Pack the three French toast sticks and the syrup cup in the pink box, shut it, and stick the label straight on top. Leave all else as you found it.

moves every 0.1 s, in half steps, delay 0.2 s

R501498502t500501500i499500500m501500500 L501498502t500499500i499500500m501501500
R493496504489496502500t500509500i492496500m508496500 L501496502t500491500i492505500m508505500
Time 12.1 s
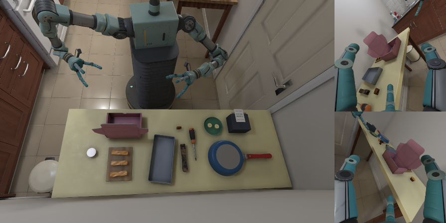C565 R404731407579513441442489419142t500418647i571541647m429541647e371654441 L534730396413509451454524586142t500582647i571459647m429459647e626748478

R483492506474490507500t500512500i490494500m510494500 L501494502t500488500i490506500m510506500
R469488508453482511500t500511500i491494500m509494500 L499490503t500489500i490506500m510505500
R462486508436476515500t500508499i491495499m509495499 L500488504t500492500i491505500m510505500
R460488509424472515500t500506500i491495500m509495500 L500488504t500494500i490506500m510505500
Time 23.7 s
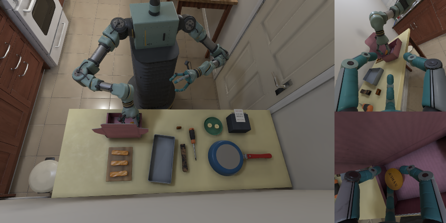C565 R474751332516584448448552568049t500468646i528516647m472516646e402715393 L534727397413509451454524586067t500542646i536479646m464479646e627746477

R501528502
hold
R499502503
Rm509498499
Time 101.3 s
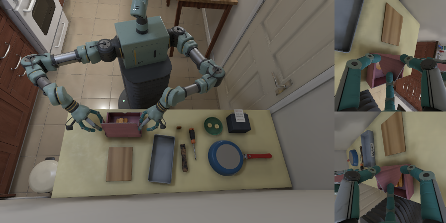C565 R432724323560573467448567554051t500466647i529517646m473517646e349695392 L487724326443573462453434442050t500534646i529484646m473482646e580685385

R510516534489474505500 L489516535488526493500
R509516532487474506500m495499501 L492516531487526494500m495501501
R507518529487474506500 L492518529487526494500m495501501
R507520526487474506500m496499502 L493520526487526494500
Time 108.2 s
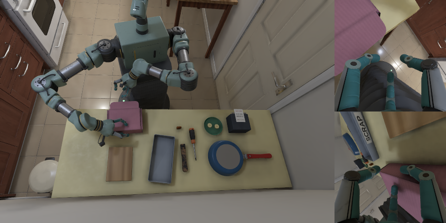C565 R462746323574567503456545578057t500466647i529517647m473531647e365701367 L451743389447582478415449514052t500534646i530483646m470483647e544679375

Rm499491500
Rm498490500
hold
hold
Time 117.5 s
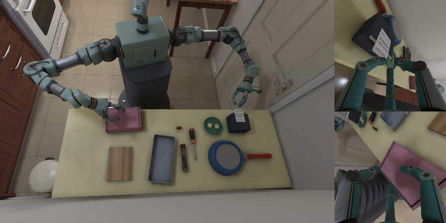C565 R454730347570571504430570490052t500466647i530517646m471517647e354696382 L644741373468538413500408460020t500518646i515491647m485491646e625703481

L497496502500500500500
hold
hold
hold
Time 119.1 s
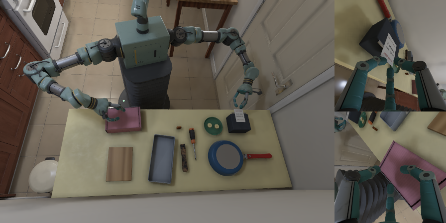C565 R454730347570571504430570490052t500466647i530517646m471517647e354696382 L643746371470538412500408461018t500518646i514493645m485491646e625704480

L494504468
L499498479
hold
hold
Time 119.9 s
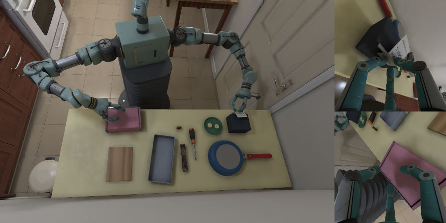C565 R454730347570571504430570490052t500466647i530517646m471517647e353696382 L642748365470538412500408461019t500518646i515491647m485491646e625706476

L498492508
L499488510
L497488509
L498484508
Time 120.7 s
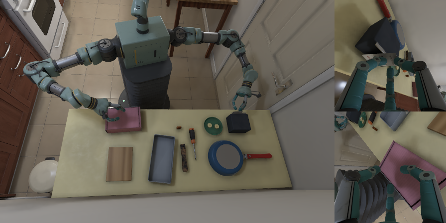C565 R454730347570571504430570490052t500466647i530517646m471517647e353696382 L642744368470538412500408461019t500518646i515491647m485491646e625705479

L496486519
L498492523
L499496524
L497498518
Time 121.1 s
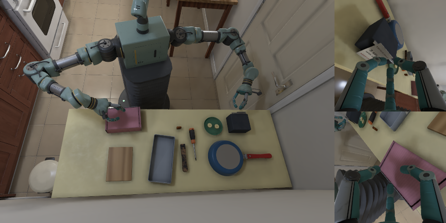C565 R454730347570571504430570490052t500466647i530517646m471517647e354696382 L642742371470538412500408460019t500518646i515491647m485491646e625703482

hold
hold
hold
L497492499509492503500t500503500i503498500m497499501
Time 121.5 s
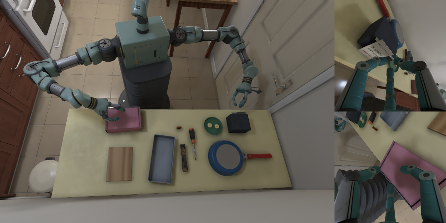C565 R454730347570571504430570490052t500466647i530517646m471517647e354696382 L642742373470538412500408461019t500518646i515491647m485491646e625702483

L497486499519484507500
L497480499527476509500t500503500i503499500
L496478498530472509500m499499500
L496476498531470508500
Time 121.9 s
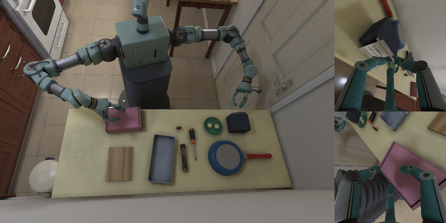C565 R454730347570571504430570490052t500466647i530517646m471517647e354696382 L642741373475545414507412452025t500520646i518489647m482490647e624701485

L497474495531470508500
L498476497533470510500
L498476497533470510500
L501478497534470509500
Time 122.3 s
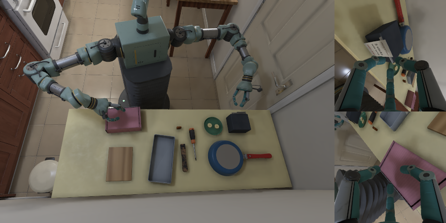C565 R454730347570571504430570490052t500466647i530517646m471517647e354696382 L641738372487560421521424439026t500521646i518490647m482489647e624699484

L500478496534470509500
L500482493534470509500
L501486490531470508500
L501492487531470508500
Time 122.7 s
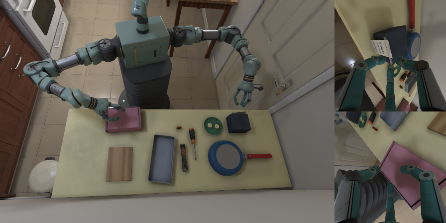C565 R454730347570571504430570490052t500466647i530517646m471517647e354696382 L642735371498577436539441429026t500521646i518490647m482489647e626699478

L502496485531470508500
L501500483534470509500
L503500482534470509500
L503500482534470509500
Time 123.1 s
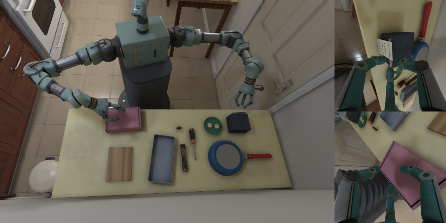C565 R454730347570571504430570490052t500466647i530517646m471517647e354696382 L643735368504588452555458428026t500521646i518490647m482489647e627698466

L503500482531470508500
L501500483531472508500
L502502485533472510500
L503500482534472509500
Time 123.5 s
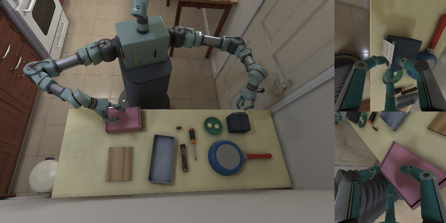C565 R454730347570571504430570490052t500466647i530517646m471517647e353696383 L643736365505596472570476433026t500521646i518490647m482489647e626695451

L503500482534470509500
L503500482533470507500
L504502483531472508500
L503502486529474508500
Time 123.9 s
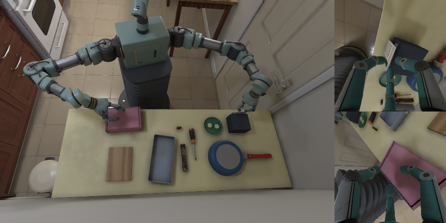C565 R454730347570571504430570490052t500466647i530517646m471517647e353696383 L644737362503600493582494443026t500521646i518490647m482489647e622690435

L504500488523478507500
L500498493515486502500
hold
hold
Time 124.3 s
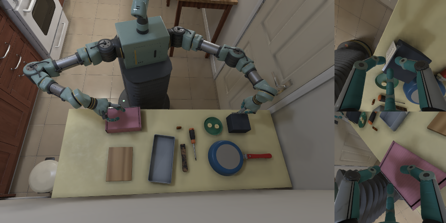C565 R454730347570571504430570490052t500466647i530517646m471517647e353696383 L644737360499600506588504453026t500521646i518490647m482489647e615687420

hold
hold
hold
hold
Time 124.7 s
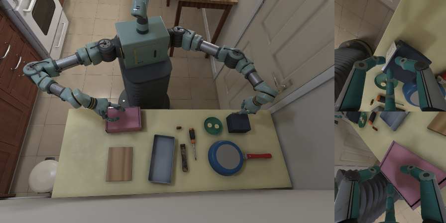C565 R454730347570571504430570490052t500466647i530517646m471517647e353696383 L644737360500600507589504454026t500521646i518490647m482489647e614687420

hold
hold
L500498504
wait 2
L498498504
hold
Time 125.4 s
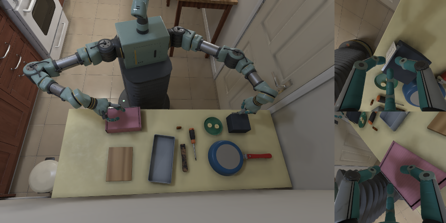C565 R454730347570571504430570490052t500466647i530517646m471517647e353696383 L645737361500600507589504454026t500521646i518490647m482489647e614687420

hold
L501510502498500501500
L503522501496500500500
L504530502
L502526503
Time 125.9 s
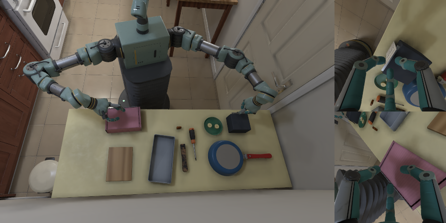C565 R454730347570571504430570490052t500466647i530517646m471517647e353696383 L645740360500600506588503454026t500521646i518490647m482489647e615688420

L499524503
L498520501
hold
hold
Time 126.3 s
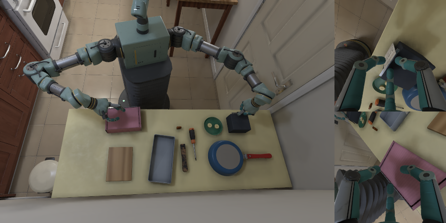C565 R454730347570571504430570490052t500466647i530517646m471517647e353696383 L645744360499600505589503454026t500521646i518490647m482489647e616691421

hold
hold
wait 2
Lt500500501
hold
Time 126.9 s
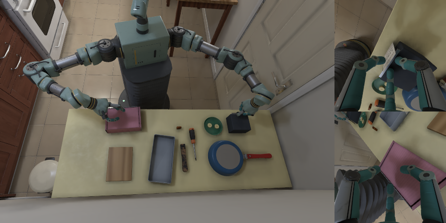C565 R453730347570571504430571490052t500466647i530517646m471517647e353696383 L645744360500600505588503453026t500521646i518490647m482490646e616691421

hold
hold
L500504507
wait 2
L502504511488498500500t500496500i497502500m503502500
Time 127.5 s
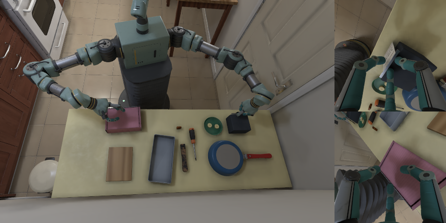C565 R453730347571571504430571490052t500466647i530517646m471517647e353696383 L645744360500600505588502453026t500520647i518490647m482489647e616691422

L501502513478498500500t500495500i495502500m504502500
L502502518474498500500t500494500i495502500m504503500
L501502516477500501500t500494500i495503500m504503500
L499500510484500501500t500495500i495503500m504502500
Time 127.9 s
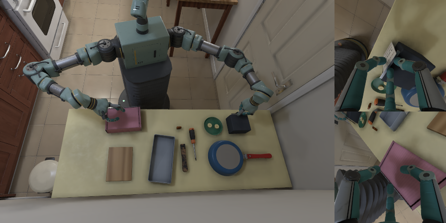C565 R454730347571571504430571490052t500466647i530517646m471517647e353696383 L645744361500600495589497454018t500516647i515491647m485491647e620694430

Lt500495500i495503500m505502500
Lt500495500i495503500m505502500
Lt500495500i495503500m504503500
Lt500495500i495503500m504503500
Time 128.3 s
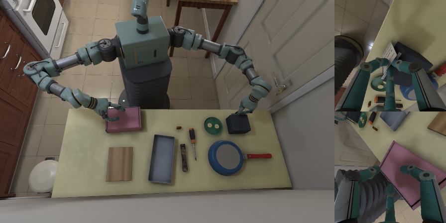C565 R454730347570571504430570490052t500466647i530517646m471517647e353696383 L645744362500599488589494454004t500509647i509495647m490494647e622696435

Lt500497500i498501499m501501500
Lt500496498i493504496m505503497
Lt500493495i489507492m510505493
Lt500491494i486509491m513507492
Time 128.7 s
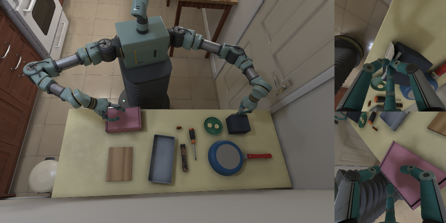C565 R454730347570571504430570490052t500466647i530517646m471517647e353696383 L645744362500599488589494454002t500507647i508495648m491495647e622695435

hold
Lt500494496i491506494m508504495
R502498503t500505500i497498500m504498500 L499496503t500494497
R517496504500496500500t500513500i490494500m511494500 L500486504
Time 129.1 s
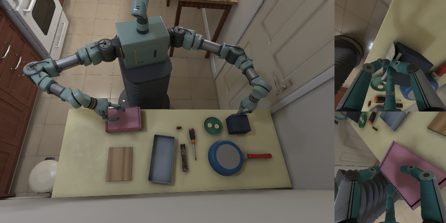C565 R454730347570571504430570490052t500466647i530517646m471517647e353696383 L645744362500599488589494454000t500506646i507495647m492496646e622696435

R537496505499492503500t500513500m511494500 L500474507
R558496505499486503500t500513500i490494500m511493500 L499458517
R573496506498482504500t500506500i489494500m510494500 L495450525
R581496508496478505500t500506499i496498500m505497499 L477446534
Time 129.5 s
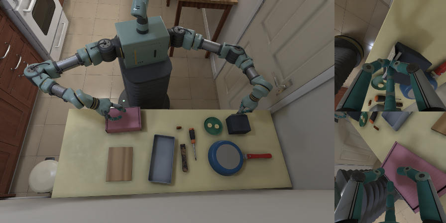C565 R461730347569572508430570486025t500482647i519511647m482510647e357696377 L645740363500599488589494454000t500507646i507495647m493497645e622694436

R585496507497474507500i495497500m504498500 L453450537504496502500m508504496
R585494507497472507500t500504498i497498498m504498498 L417460534509492506500i490506494
R585494507497470507500t500508496i490494494m511494494 L390470525515486512500t500493496
R585496507495468508500t500502499i497498498m503498498e600486422 L376478518521478518500i489507494m509504495
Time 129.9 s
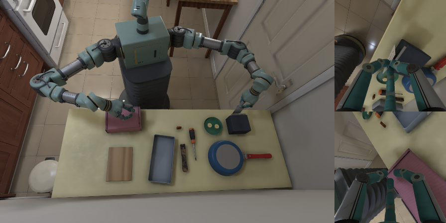C565 R474730348565574517430567475014t500486646i514508646m487507647e370696362 L638733369499599489590496456000t500507646i507495647m493497645e624690442

R585496507495466508500t500505498i492496496m507496496e606482428 L377480515527472523500t500492496i488508493m510505494
R585496507495466508500t500508496i489494494m510494494e610480434 L389482512532468527500t500491495i488508492m511505493
R585496507495466508500t500509495i488493493m512493492 L402482510533466529500
R584496508495466508500t500494503i505504504m494504504 L414482507533464529500
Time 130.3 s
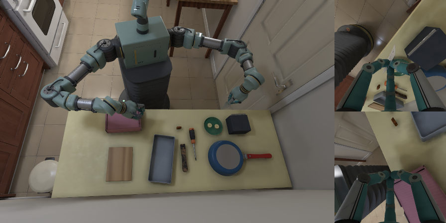C565 R489730349556578527433563459000t500492643i507503642m494503643e388693348 L616729372488599503595513471000t500506646i507495647m493497645e622688438

R584496508495466508500 L423484509534464528500
R584496508495466508500t500495503 L429486508534466528500
R585494507495466508500 L433486507533466529500
R586496509497466507500 L438488507533466529500e489508472
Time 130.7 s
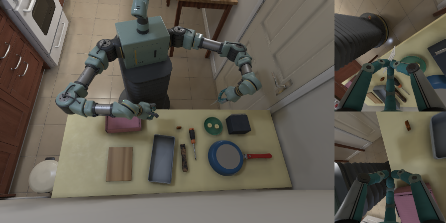C565 R506729350544582538442558442011t500486646i511507646m489507646e408690340 L600726374466592520594534500000t500506646i507495647m493497645e620688431

R586496509497468507500 L442486506533466529500e490508478
R585496510496470505500 L444486505534466528500e491508482
R585494510496474505500 L444484505532464527500e496520486
R580494510496478505500i501500500 L442484506533464526500
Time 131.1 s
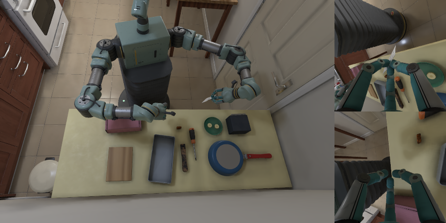C565 R520729351533584543451555432011t500486647i511507646m488507647e431686337 L591724375448581528585546525000t500506646i507495647m493497645e619689428

R575494509498482504500 L442484506532464527500
R559496507498486504500 L442482506533466529500
R544496505498490501500 L442480506533466529500
R524498504 L438476507534466528500
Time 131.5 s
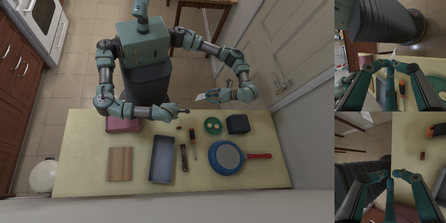C565 R534729353525585546458552426012t500486647i512507646m488507647e449683339 L581721375430565529569551552000t500506646i507495647m493497645e619697428

L435474506533466526500
L439470506528470522500
L449470506522476519500
L467478504513486513500
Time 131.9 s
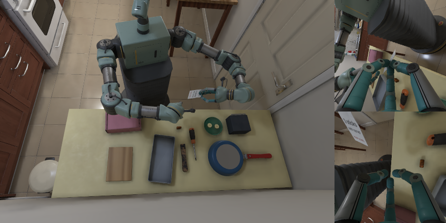C565 R537729353524586546460552424012t500486647i512507646m488507647e454683340 L568716376414545524546547575000t500506646i507495647m493497645e619707430

hold
L494494502503498501500
hold
hold
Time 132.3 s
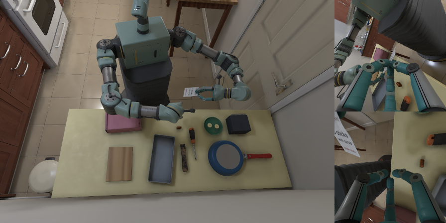C565 R537729353524586546460552424012t500486647i512507646m488507647e454683340 L566714376411540522540546579000t500506646i507495647m493497645e619710431

L497498502
hold
R496496500 L496498500
R493498500 L496500500
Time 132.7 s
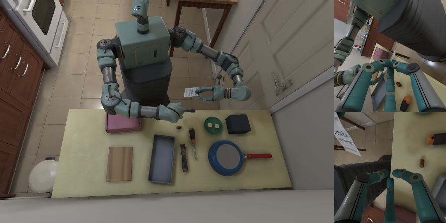C565 R537729353524586546460552424012t500486647i512507646m488507647e454683340 L566714376411541522540545579000t500506646i507495647m493497645e619710431

hold
R494498502
hold
hold
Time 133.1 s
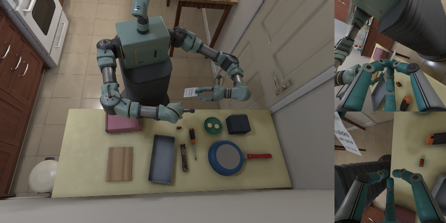C565 R537729353524586546460552424012t500486647i512507646m488507647e453683339 L566714376411541522540545579000t500506646i507495647m493497645e619710431

B500500499
B500501493
B501502485
B501503476
B501504468
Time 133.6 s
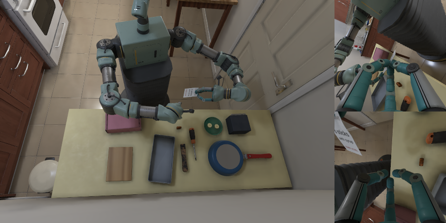C565 R535729352525586545458552425012t500486647i512507646m488507647e451683340 L564714375412541524542545579000t500506646i507495647m493497645e619710428

B502506460
B503507452
B503508445
B502508439
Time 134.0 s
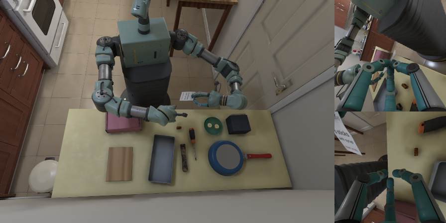C565 R525729346530586542450552430012t500486647i512507646m488507647e441683344 L557714365415541533551545573000t500506646i507495647m493497645e618710412

B503509434
B504509428
B504510424
B504511421
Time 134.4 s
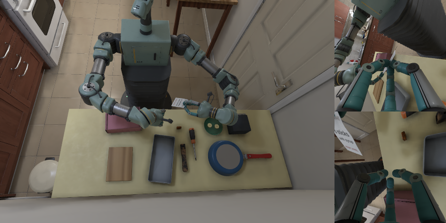C565 R507729340538586536438552441012t500486647i512507646m488507647e424683354 L542714352423541549564545562000t500506646i507495647m493497645e611710387

B504511418
B504511416
B504511415
L496496505 B504512415
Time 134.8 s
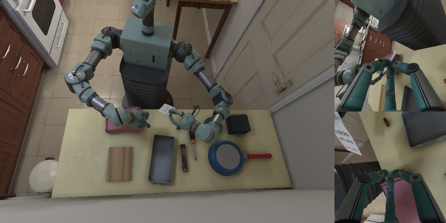C565 R484729336545586526426552458012t500486647i512507646m488507647e406683370 L521715340437541566577545545000t500506646i507495647m493497645e595710357

B504511416
B504511419
B504511421
B504510424
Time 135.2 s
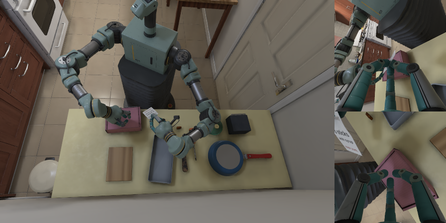C565 R459729339550586514417552478012t500486647i512507646m488507647e392683391 L496714334455541580586545525000t500506646i507495647m493497645e573710332

B504509429
B503509435
B503508440
B502507446
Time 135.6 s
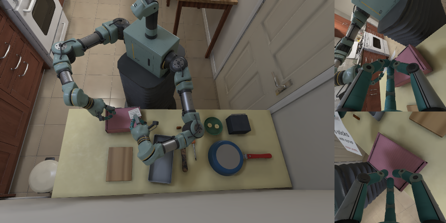C565 R439729346552585503415552496012t500486647i512507646m488507647e385683411 L474714333473541587589545506000t500506646i507495647m493497645e549710315

B502506453
B502506461
B502505469
B501503477
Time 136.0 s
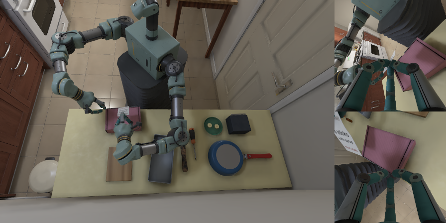C565 R427729353552585495415552508012t500486647i512507646m488507647e383683425 L460714335486541590589545493000t500506646i507495647m493497645e531710307

B500502486
hold
hold
hold
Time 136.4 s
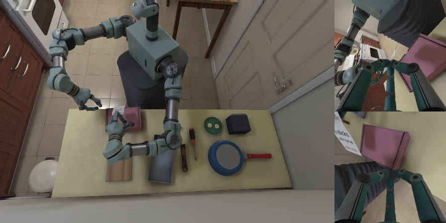C565 R423729355551585493415552512012t500486647i512507646m488507647e382683429 L455714336490541591589545489000t500506646i507495647m493497645e525710304

hold
hold
hold
hold
R525500498 L505526508
